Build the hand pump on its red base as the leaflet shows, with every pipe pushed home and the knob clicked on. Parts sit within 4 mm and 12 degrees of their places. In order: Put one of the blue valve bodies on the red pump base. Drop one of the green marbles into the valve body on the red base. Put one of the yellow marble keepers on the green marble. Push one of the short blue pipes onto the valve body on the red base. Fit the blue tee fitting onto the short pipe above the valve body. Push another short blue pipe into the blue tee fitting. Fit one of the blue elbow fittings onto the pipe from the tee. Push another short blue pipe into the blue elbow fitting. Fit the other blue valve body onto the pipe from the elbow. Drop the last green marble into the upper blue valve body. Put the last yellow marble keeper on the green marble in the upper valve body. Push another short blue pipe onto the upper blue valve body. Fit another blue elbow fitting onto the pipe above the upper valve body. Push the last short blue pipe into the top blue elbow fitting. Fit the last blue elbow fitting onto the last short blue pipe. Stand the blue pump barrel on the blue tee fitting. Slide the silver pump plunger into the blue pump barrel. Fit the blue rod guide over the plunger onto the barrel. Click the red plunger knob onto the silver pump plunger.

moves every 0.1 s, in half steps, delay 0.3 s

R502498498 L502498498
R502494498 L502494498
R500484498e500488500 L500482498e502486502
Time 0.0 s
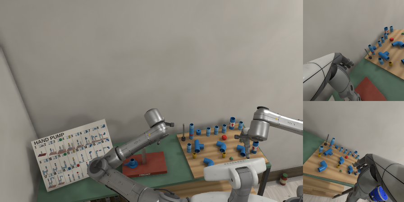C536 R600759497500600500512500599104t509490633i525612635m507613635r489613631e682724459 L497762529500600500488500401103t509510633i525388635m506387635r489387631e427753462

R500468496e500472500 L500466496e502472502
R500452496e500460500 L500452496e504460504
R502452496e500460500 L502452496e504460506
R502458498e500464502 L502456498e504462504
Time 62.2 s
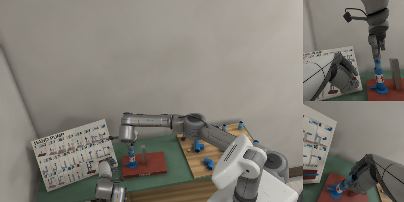C536 R453783530497600503516498599018t516534634i526568636m507569635r489547560e537718492 L432793504524572565545551426012t516463634i526436635m506435635r489456571e446786367

R504510500t501522492
R504508500t501522492
R504504498t501522492
R504500498t501523492
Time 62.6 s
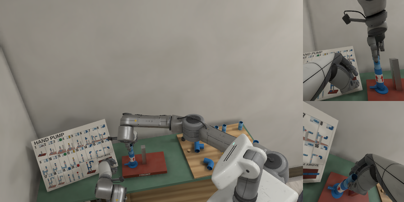C536 R453785530497600503516498599018t516534634i526568636m507569635r489547560e536719491 L432793504524572565545551426012t516463634i526436635m506435635r489456571e446786367

Rt501522492
Rt501522492
Rt501522492
Rt501522492
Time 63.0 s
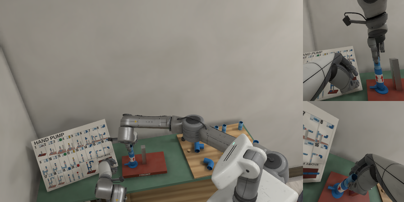C536 R453786530497600503516498599018t516534634i526568636m507569635r489547560e536720491 L432793504524572565545551426012t516463634i526436635m506435635r489456571e446786367

Rt501522492
R504500498t501522492
R504504498t501522492
R502508498t501522492
R502512498500500498500t501522492
R504516498t500522492
R504516498t500522492
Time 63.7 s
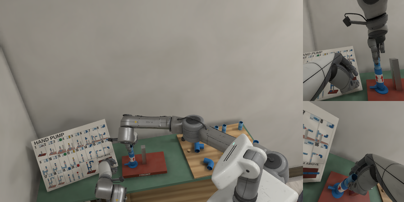C536 R453787530497600503516498599018t516534634i526568636m507569635r489547560e536720491 L432793504524572565545551426012t516463634i526436635m506435635r489456571e446786367

R504514498t500522492
R504512498t500522493
R504510498t500522493m499491497
Rt500522493
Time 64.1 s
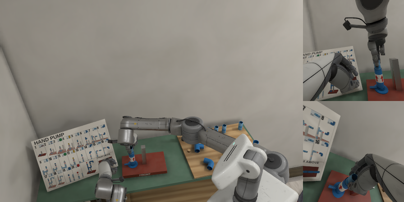C536 R453790530498600503516497599018t516534634i526568636m507569635r489547560e535721490 L432793504524572565545551426012t516463634i526436635m506435635r489456571e446786367

Rt500523492
Rt500522493
Rt500522493
Rt500522493
R504506500t500522493
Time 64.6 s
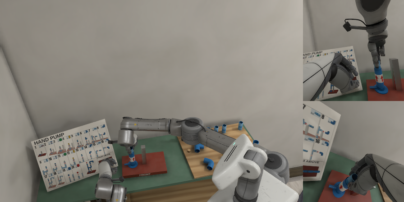C536 R453790530498600503516497599018t516534634i526568636m506569635r489547560e535722489 L432793504524572565545551426012t516463634i526436635m506435635r489456571e446786368

R502502500t500522492
R502500500498500500500t500517495i499490497m500493498
Rt500506498i500497499m500498499
R504500498t500499500i500501500m500501500
hold
Ri499501500m500501500
Rt500499500i500501500m500501500
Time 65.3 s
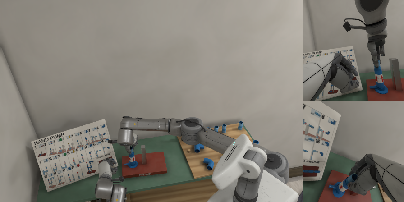C536 R452790530498600502516498599018t516534634i526568636m506569635r489547560e535722489 L432793504524572565545551426012t516463634i526436635m506435635r489456571e446786368

Rt500498500i500503500m500503500
Rt499494500i500506500m500505500r500499503
Rt499496500i500504500m501505500r501497506
Rm501502501r501497507
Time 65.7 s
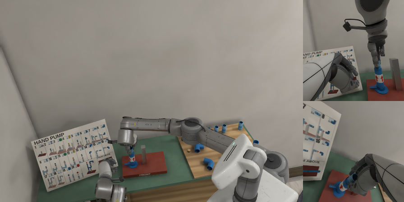C536 R452790530498600502516498599023t515531634i526570636m506572635r489547560e535722489 L432793504524572565545551426012t516463634i526436635m506435635r489456571e446786367

R504494500r500498507
R504478498i500499500m500498501r500499505
R506462498m500498500
R516450498r500500502
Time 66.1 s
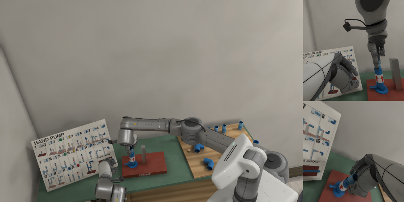C536 R452790530498600502516498599032t515527634i526575636m507576636r489544568e535722489 L432793504524572565545551426012t516463634i526436635m506435635r489456571e446786367

R532444499
R562444500
R588450502
R604456505498498498500e596482563
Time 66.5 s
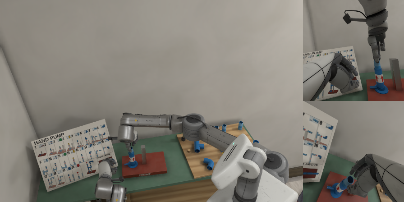C536 R454783530498600503516498599030t515527634i526574636m507574636r489543571e537718492 L432793504524572565545551426012t516463634i526436635m506435635r489456571e446786367

R608460503
R610466503
R610468503
R612472503
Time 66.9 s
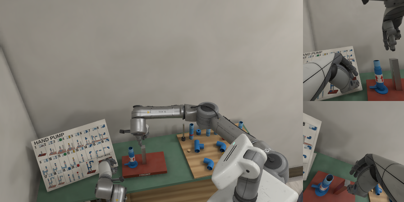C536 R475772531498600503515497599030t515527634i526574636m507574636r489543571e559711507 L432793504524572565545551426012t516463634i526436635m506435635r489456571e445786367

R612472503496500498500
R612474503
R612474503
R612474503
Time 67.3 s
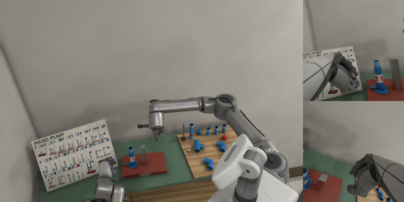C536 R495767532498600503515498599030t515527634i526574636m507574636r489543571e576707513 L432793504524572565545551426012t516463634i526436635m506435635r489456571e445786367

R612476501
R612476501496500496500
R610476503
R610476503498500498500
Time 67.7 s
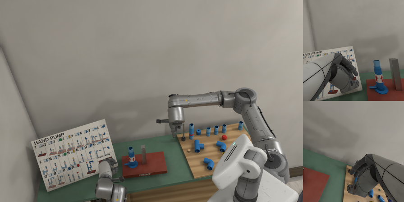C536 R518761533498600502515498599030t515527634i526574636m507574636r489543571e599702516 L432793504524572565545551426012t516463634i526436635m506435635r489456571e445786367

R612478503
R612476503
R610476501498500498500
R610476501
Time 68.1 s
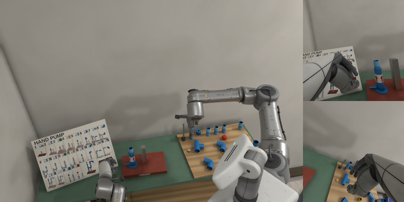C536 R544756534499600501514499599030t515527634i526574636m507574636r489543571e628696511 L432793504524572565545551426012t516463634i526436635m506435635r489456571e445786368

R608476503
R604476503
R594476501
R570480500
